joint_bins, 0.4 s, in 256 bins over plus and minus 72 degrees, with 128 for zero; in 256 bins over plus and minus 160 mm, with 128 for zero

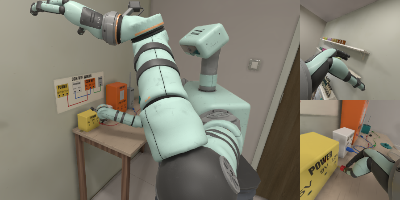R joints 35 16 12 71 -1 -111 154, 552 -478 56, 46 -27 -85, -50 -87 0, 0, tips 13 32 104, 14 47 105, 5 38 53. L joints 83 81 -21 125 72 -89 150, 472 214 664, 77 -61 -19, -63 -68 -38, 81, tips 13 10 103, 18 -89 104, 3 -89 105. Torso joints 278. Base. Camera 283 644 641, -5 -94 -33, -100 3 7

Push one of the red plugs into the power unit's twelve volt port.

129 128 128 126 129 125 132 0 128 128 128 128 128 128 128 128 128 128 128 128 128 128 128 128 255 128 128 128 128 128 128 128 128 128 128 128 128 128
